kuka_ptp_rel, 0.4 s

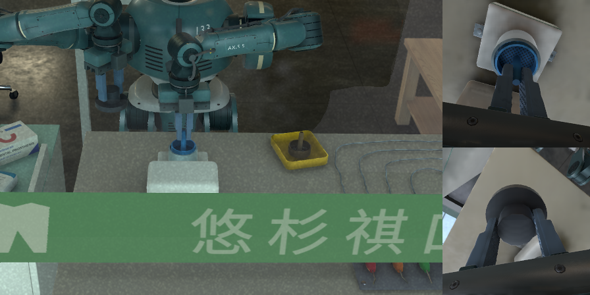R joints 113 45 -78 117 -61 107 -150, 336 -159 162, -1 0 -100, -74 67 1, 40. L joints 118 14 -100 85 115 -90 74, 456 14 123, 3 0 -100, -11 99 -1, 10. Torso joints 255. Base. Camera 1871 12 1032, -83 5 -56, 4 100 4

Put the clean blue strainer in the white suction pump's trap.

R: GRIP(30.3)
L: PTP_REL {A1 -0.91, A2 0.19, A3 -0.42, A4 0.83, A5 -0.85, A6 1.00, A7 0.42}
L: GRIP(0.0)
